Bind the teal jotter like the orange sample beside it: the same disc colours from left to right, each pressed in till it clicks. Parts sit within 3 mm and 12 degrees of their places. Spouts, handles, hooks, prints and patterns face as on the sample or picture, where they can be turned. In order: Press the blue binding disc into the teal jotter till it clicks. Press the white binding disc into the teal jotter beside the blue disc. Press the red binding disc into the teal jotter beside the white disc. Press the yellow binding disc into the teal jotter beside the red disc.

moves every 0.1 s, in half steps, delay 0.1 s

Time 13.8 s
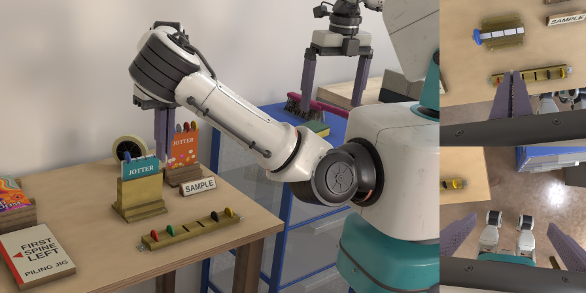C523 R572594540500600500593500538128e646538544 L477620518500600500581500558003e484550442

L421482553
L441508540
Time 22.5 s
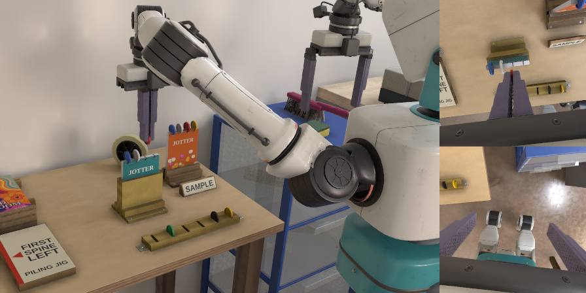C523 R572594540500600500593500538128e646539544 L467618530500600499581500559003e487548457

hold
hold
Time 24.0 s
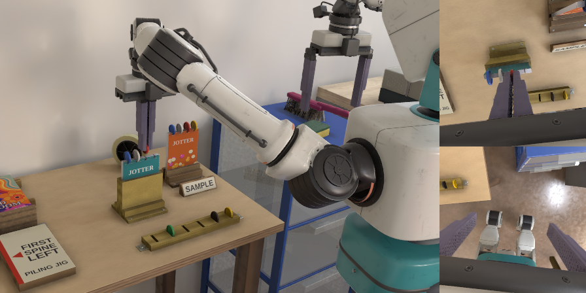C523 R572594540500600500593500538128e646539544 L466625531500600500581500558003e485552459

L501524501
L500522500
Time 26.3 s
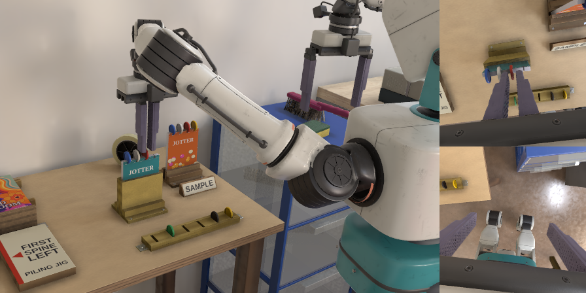C523 R572594540500600500593500538128e646539544 L468623530500600500581500558013e485551457

L570474489
L589502492499500499513
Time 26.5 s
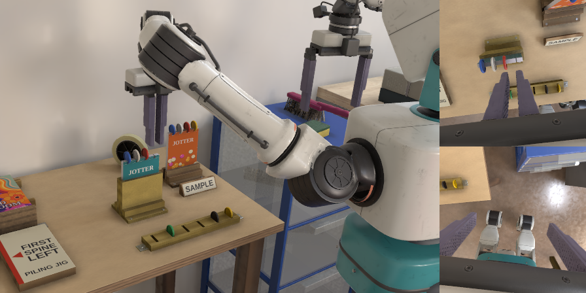C523 R572594540500600500593500538128e646539544 L474619529500600501581500558013e486549455

L596524494
L595536492
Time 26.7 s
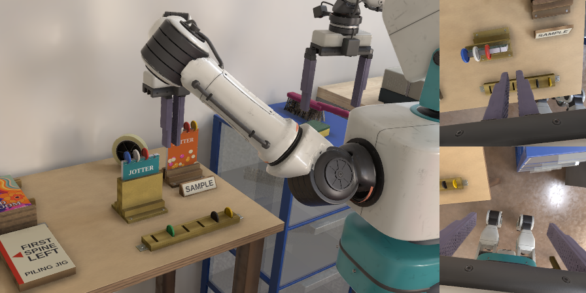C523 R572594540500600500593500538128e646539544 L484620528500600500581500558013e487547453

L589548492
L583558493
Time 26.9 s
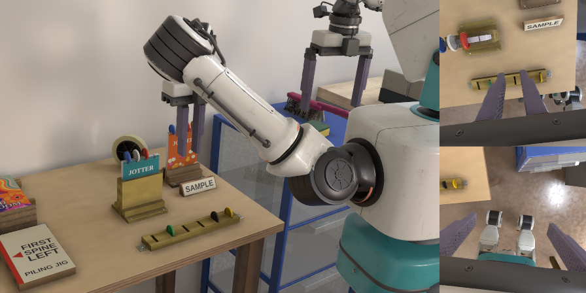C523 R572594540500600500593500538128e646539544 L494625527499600500581501558026e488546453

L573570492e498508520
L566576490e487526523
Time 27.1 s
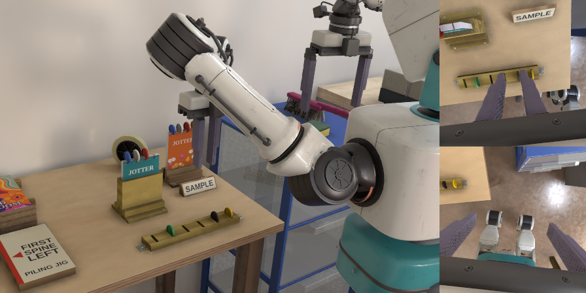C523 R572594540500600500593500538128e646539544 L503631526499600500581501558026e489545455

L559576492e488526530
L552570494e490526532
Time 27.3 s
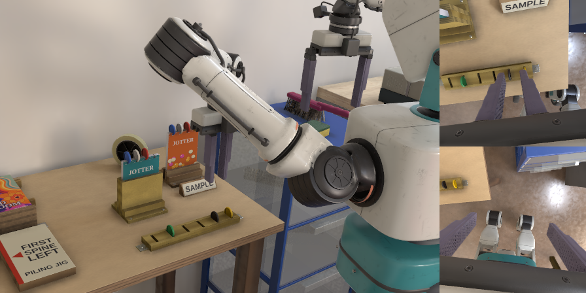C523 R572594540500600500593500538128e646539544 L510640525500600500581501558026e488547458

L541554494e490528526
L527538495e492520517
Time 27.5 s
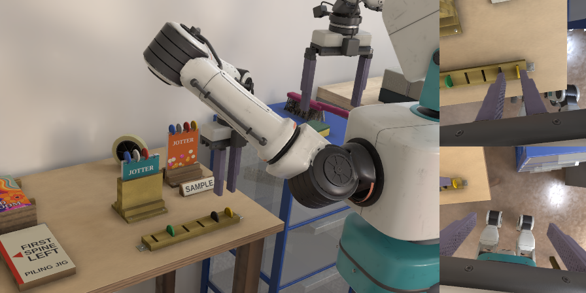C523 R572594540500600500593500538128e646539544 L516647525500600500581500558026e487550461

L513518498e497508509
Le500502503
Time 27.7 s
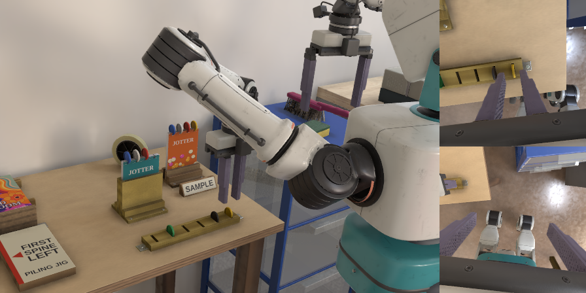C523 R572594540500600500593500538128e646539544 L518651524500600500581500558026e486552463

hold
hold
hold
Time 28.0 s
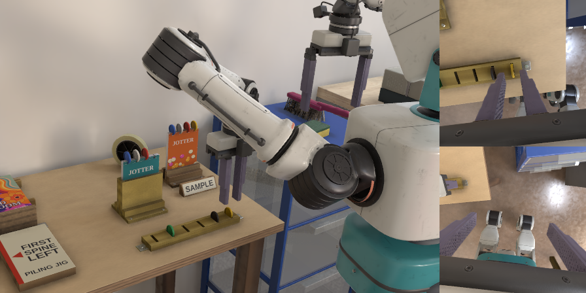C523 R572594540500600500593500538128e646539544 L518651524500600500581500558026e486552464

hold
L500512500500498500500
L499524501
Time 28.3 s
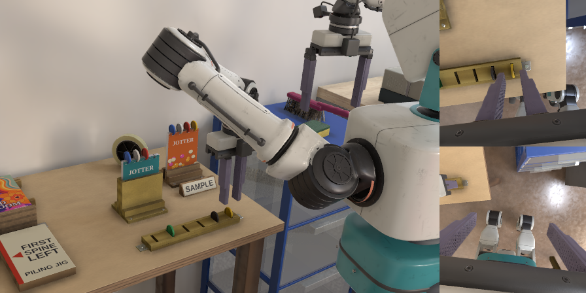C523 R572594540500600500593500538128e646539544 L518651524500600500581500558026e486552464

L499530501
L499532501
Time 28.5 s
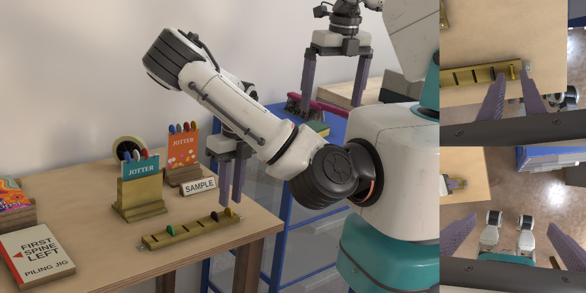C523 R572594540500600500593500538128e646539544 L518653524500600500581500559026e486553465

L500528500
L500524500
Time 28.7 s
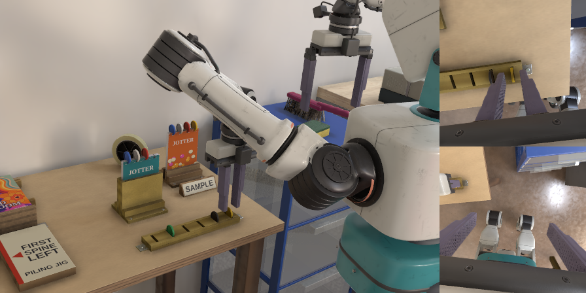C523 R572594540500600500593500538128e646539544 L518657525500600500581500559026e486554467

L500514500
hold
